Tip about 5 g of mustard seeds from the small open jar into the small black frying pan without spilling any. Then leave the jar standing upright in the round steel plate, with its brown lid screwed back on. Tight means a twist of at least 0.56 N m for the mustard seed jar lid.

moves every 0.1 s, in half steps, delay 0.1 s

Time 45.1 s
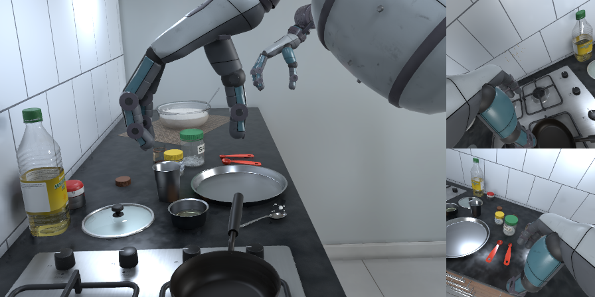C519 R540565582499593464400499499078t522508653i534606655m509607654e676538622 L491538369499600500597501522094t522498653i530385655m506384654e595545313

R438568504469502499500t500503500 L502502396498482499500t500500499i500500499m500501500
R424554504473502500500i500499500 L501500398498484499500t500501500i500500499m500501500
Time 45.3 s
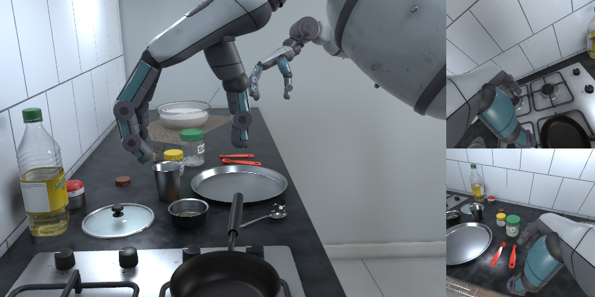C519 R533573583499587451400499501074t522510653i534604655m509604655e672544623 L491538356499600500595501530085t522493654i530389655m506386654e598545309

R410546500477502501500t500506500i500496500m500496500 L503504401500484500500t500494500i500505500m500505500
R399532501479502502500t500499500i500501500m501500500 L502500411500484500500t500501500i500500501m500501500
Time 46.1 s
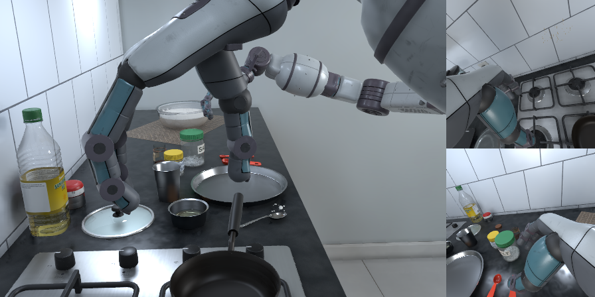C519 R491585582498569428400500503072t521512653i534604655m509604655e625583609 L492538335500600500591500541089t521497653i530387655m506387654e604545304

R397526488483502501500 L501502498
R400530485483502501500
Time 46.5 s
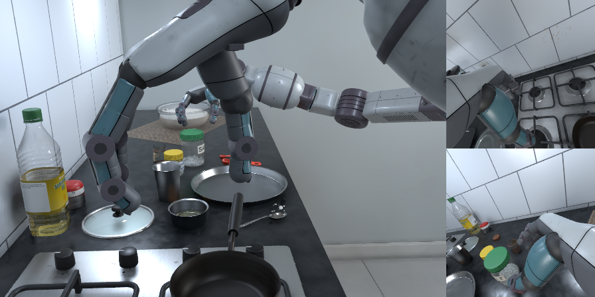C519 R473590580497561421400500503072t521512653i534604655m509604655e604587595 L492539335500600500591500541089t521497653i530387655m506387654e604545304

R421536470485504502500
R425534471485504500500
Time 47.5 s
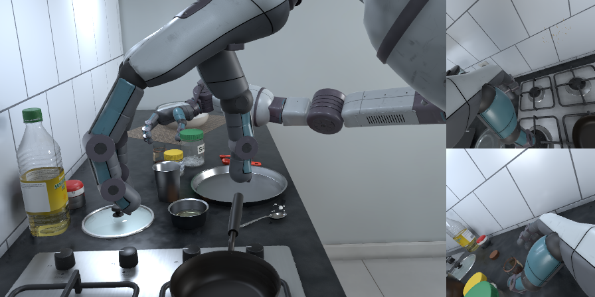C519 R450600571495547412400500506072t521512653i534604655m509604655e582582574 L492538335500600500591500541089t521497653i530387655m506387654e604545304

hold
hold
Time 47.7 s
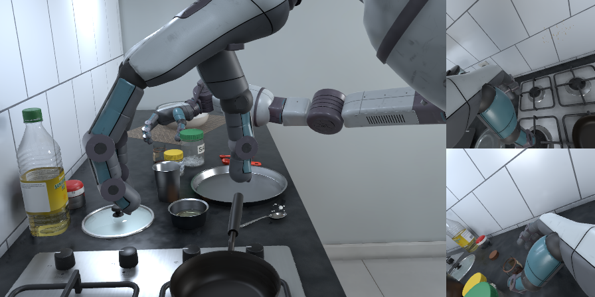C519 R450600571495547412400500506072t521512653i534604655m509604655e582583574 L492538335500600500591500541089t521497653i530387655m506387654e604545304

R497508495500498500500t500503500i500497500m500496500
R496518486t500504500i500495500m500495500
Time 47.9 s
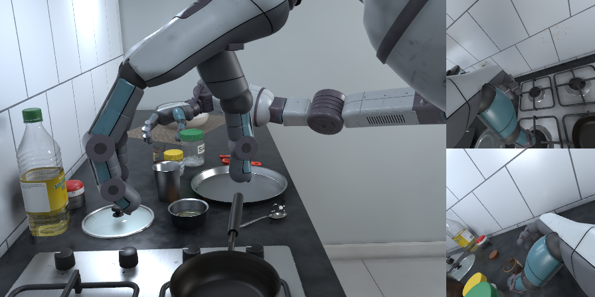C519 R450600571495547412400500506072t521512653i534604655m509604655e582582573 L492538335500600500591500541089t521497653i530387655m506387654e604545304

R493532475500496500500t500505500m500495500
R495544469500494500500t500504500i500495500m500496500
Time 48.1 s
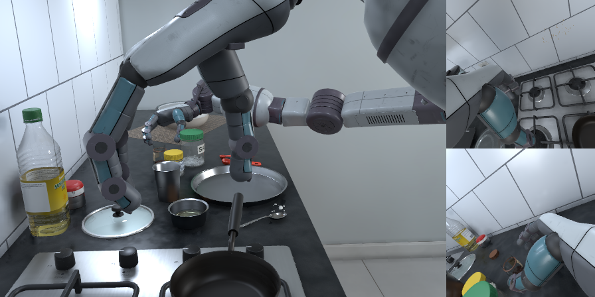C519 R449603568496547412400500505064t522515653i534600655m509600655e581583572 L492538335500600500591500541089t521497653i530387655m506387654e604545304

R494542465500492500500t500499500i500499500m500499500
R494538465500494500500t500503500i500498500m500498500
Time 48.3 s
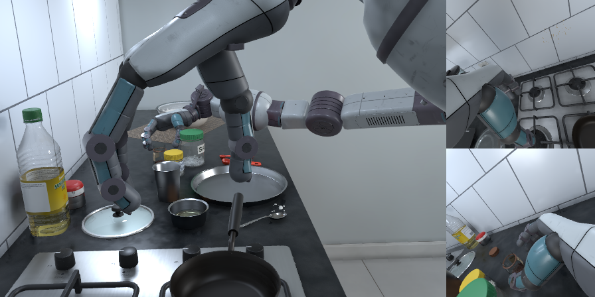C519 R449608565498547412400500502061t522517654i534598655m509598655e579584569 L492538335500600500591500541089t521497653i530387655m506387654e604545304

R495528467t500501500
R498522472t500504500i500497500m500497500
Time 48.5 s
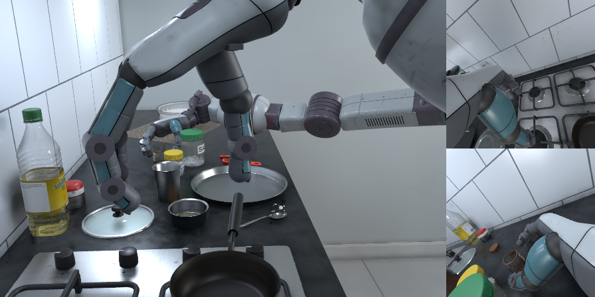C519 R448610562499547412400500501060t522517654i534598655m509598655e578585567 L492538335500600500591500541089t521497653i530387655m506387654e604545304

R500512479t500504500i500495500m500495500
R502508486t500505500i500495500m500495500
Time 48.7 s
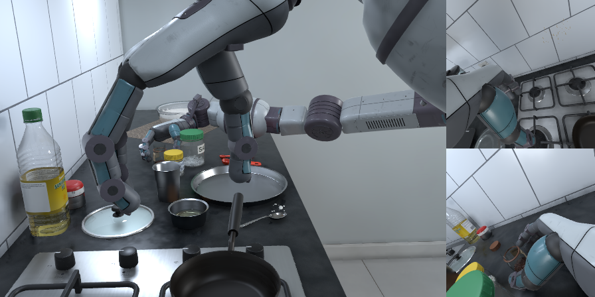C519 R448612559499547412400500501057t522519654i534596655m509596655e579588567 L492538335500600500591500541089t521497653i530387655m506387654e604545304

Rt500504500i500494500m500495500e506508508
Rt500504500i500494500m500495500
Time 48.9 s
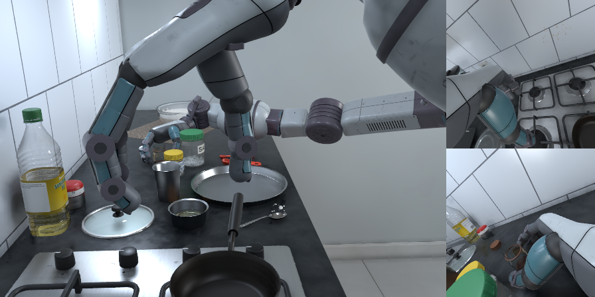C519 R448613558499547412400500501050t522522654i534593655m509592655e580589568 L492538335500600500591500541089t521497653i530387655m506387654e604545304

Rt500504500i500494500m500495500
R500500500t500505500i500494500m500495500
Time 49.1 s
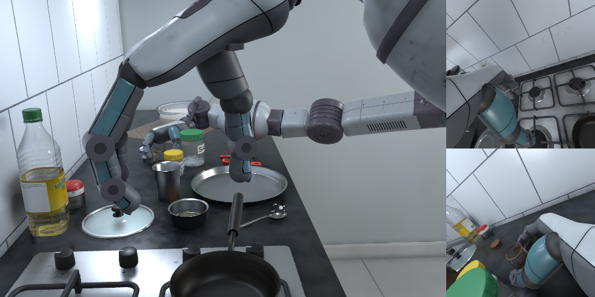C519 R448613558500547412400500500045t522524654i534589655m509589655e580589568 L492538335500600500591500541089t521497653i530387655m506387654e604545304

Rt499505500i500494500m500495500
Rt500501500i500499500m500499500
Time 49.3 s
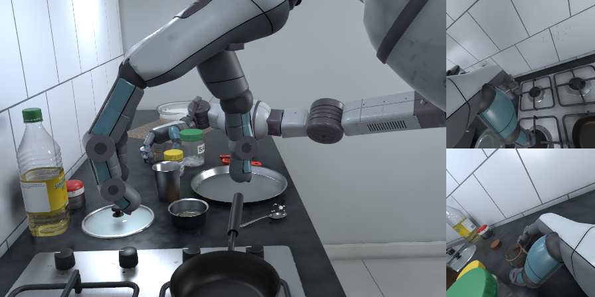C519 R448613558499547412400500501040t522526654i534585655m509586655e580589568 L492538335500600500591500541089t521497653i530387655m506387654e604545304

Rt500506499i500498499m500498499
Rt501510498i499496499m500497499
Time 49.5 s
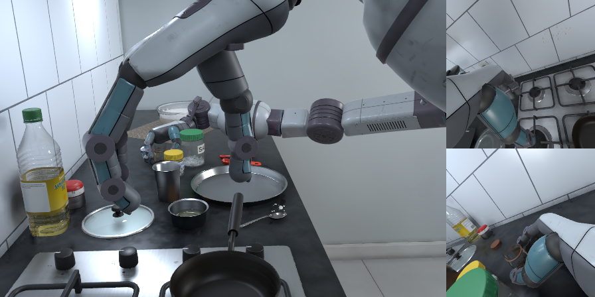C519 R448613558499547412400500501040t522526654i534585655m509586655e580589568 L492538335500600500591500541089t521497653i530387655m506387654e604545304

Rt501513497i499494498m500495498
hold
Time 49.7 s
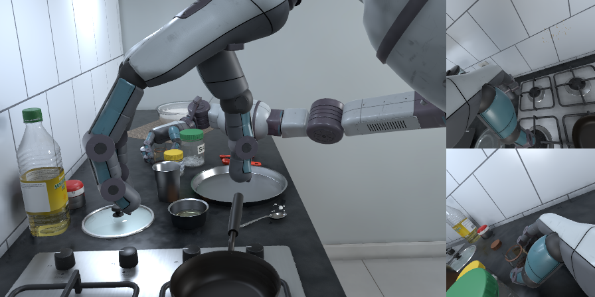C519 R448613558499547412400500501039t522527653i534585655m509586655e580589568 L492538335500600500591500541089t521497653i530387655m506387654e604545304

Rt500513498i499492499m500493498
hold
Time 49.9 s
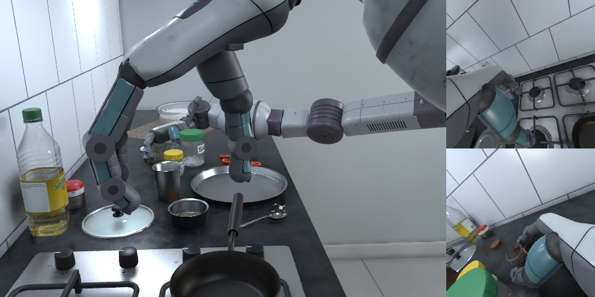C519 R448613558499547412400500501038t522527653i534585654m509586654e580589568 L492538335500600500591500541089t521497653i530387655m506387654e604545304

R500494500
R498482501
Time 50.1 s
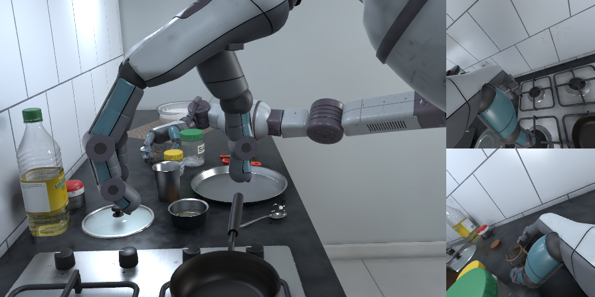C519 R448613558499547412400500501038t521527653i534584655m509586654e580589569 L492538335500600500591500541089t521497653i530387655m506387654e604545304

R496460501
R496434499
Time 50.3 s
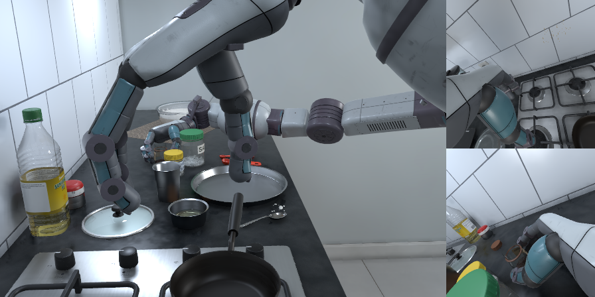C519 R448610558499547412400500501038t521527654i533584655m509586654e580588569 L492538335500600500591500541089t521497653i530387655m506387654e604545304

R498416493
R500410485502498501500
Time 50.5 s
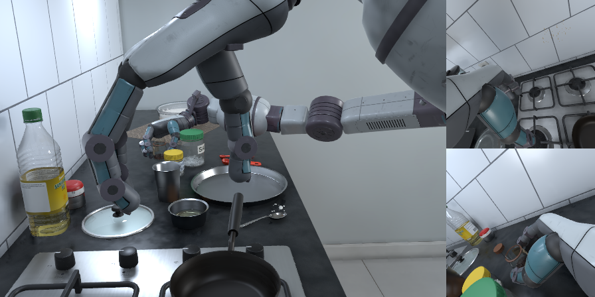C519 R448603558499547412400500501038t521527654i533584655m509586654e580585570 L492538335500600500591500541089t521497653i530387655m506387654e604545304

R502414465506494502500e506476514
R507418442509492505500e507486519
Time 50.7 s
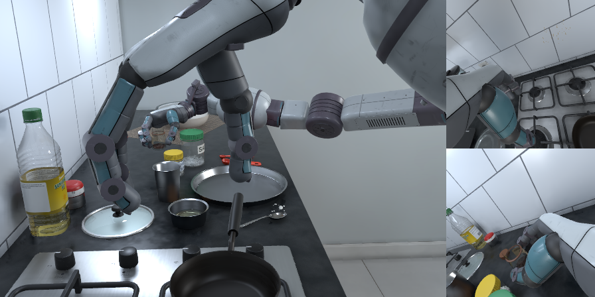C519 R448595556500548412400500500038t521527654i533584655m509586654e580583571 L492538335500600500591500541089t521497653i530387655m506387654e604545304

R512422424513490506500e507490517
R517426415515488506500
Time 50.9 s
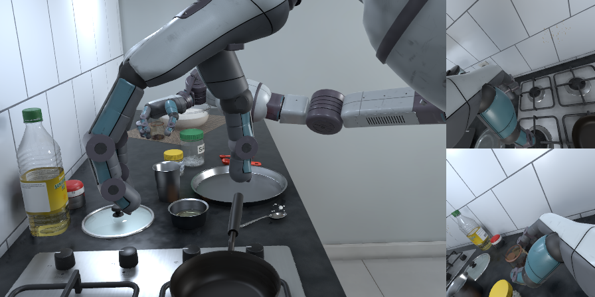C519 R449585548502553415400498496038t521527654i533584655m509586654e582582573 L492538335500600500591500541089t521497653i530387655m506387654e604545304

R519432408515486506500t502513497
R518444403515486505500
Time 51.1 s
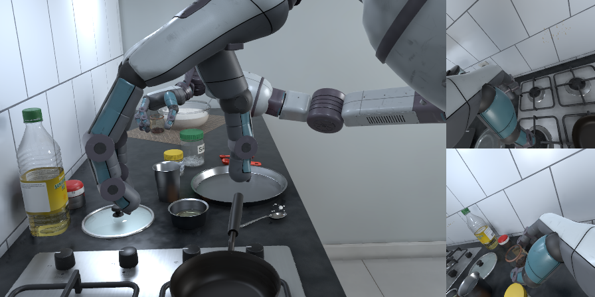C519 R451578538505557418401496491038t521527654i533584655m509586654e582581574 L492538335500600500591500541089t521497653i530387655m506387654e604545304

R520460397513488504500
R524476392513488506500e495502496
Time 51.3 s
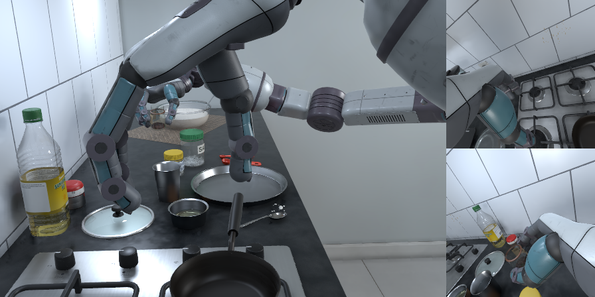C519 R452574531507561421401495487038t522527653i533584655m509585654e581580573 L492538335500600500591500541089t521497653i530387655m506387654e604545304

R527492389515486506500e497504495
R527494389515486506500
